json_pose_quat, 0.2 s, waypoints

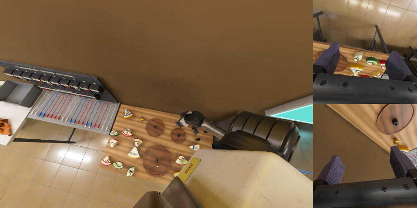R 204 -301 1135, 35 0 -94, 0 100 0, 94. L 60 450 1154, 0 0 -100, 81 59 0, 94. Base. Head -45 68. Camera 200 -40 1879, 27 -27 -93, -71 -71 0
{"right": {"position": [0.204, -0.301, 1.135], "rotation": [0.178, 0.001, 0.984, 0.000], "gripper": 0.094}, "left": {"position": [0.060, 0.450, 1.154], "rotation": [0.002, -0.453, -0.891, -0.001], "gripper": 0.094}, "base": [0.000, 0.000, 0.000], "head": [-0.784, 1.184]}

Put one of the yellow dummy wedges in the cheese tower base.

{"right": {"position": [0.205, -0.301, 1.135], "rotation": [0.177, 0.001, 0.984, -0.001]}, "left": {"position": [0.061, 0.450, 1.154]}, "base": [0.027, 0.018, -0.257]}
